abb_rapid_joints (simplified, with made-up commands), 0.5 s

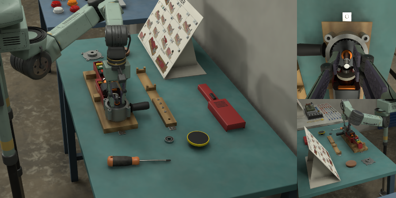R joints -33 108 69 129 63 94 -10, 494 -201 94, 0 0 -100, -100 1 0, 26. Torso joints 618. Base. Camera 178 -1494 974, 26 79 -55, 95 -30 3
MoveAbsJ [-32.9,107.9,69.0,129.2,63.0,94.0,-10.2], v10, fine, tool0;
g_MoveTo 26.1;
Set_torso [618.0];
Set_base [0.0,0.0,0.0];

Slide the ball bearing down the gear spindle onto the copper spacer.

MoveAbsJ [-31.9,111.0,64.4,123.7,58.3,97.8,-8.6], v100, fine, tool0;
